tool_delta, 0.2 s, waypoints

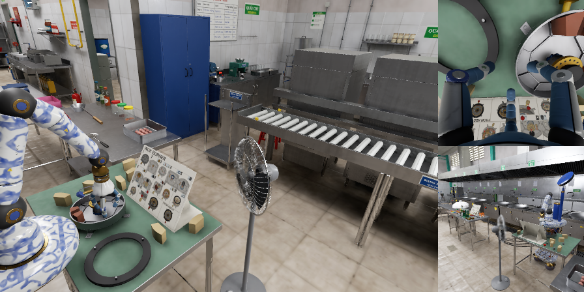R -477 741 864, -5 100 -3, -29 1 96, 63, tips 0 -40 147, 34 20 147, -34 20 147. Base. Camera 880, 1 44 90, 100 -3 0

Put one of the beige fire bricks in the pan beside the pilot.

R440472497500497501499t500500500i500500500m500500500 B500500500
